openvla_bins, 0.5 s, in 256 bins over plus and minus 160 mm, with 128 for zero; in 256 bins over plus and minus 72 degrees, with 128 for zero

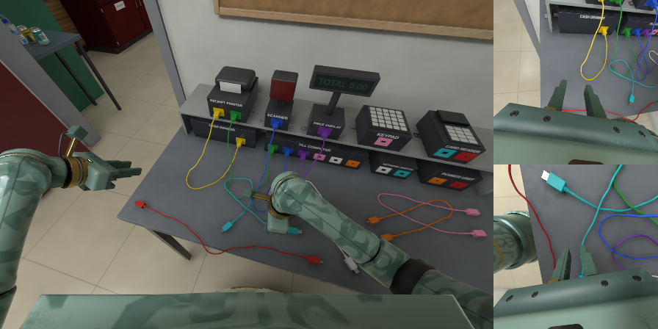R 64 180 583, -17 57 80, 9 -80 59, 20. L -324 10 532, 37 -3 93, 84 43 -32, 34. Base. Head 0 53. Camera 628, 0 -60 -80

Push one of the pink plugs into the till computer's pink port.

131 125 122 128 129 129 46 128 128 128 128 128 128 79 128 128 128 128 128
